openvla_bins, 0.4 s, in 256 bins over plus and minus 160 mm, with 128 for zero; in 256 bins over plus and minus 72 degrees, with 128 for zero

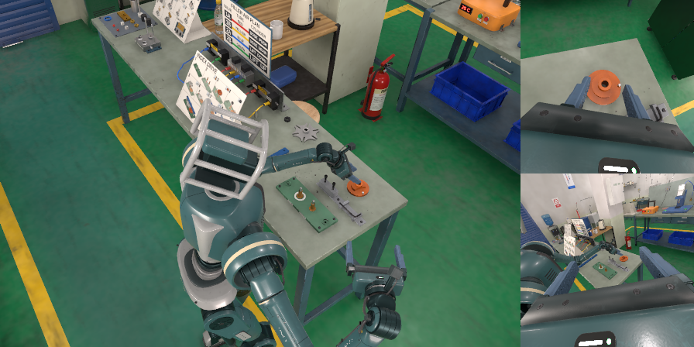R 286 191 1145, 8 -64 76, 100 8 -4, 110. L 393 7 1864, 69 43 58, 11 73 -67, 59. Base. Camera 1467, 1 -67 -74

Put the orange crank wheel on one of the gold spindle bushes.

128 128 128 128 128 128 255 142 149 154 128 128 128 102 128 128 128
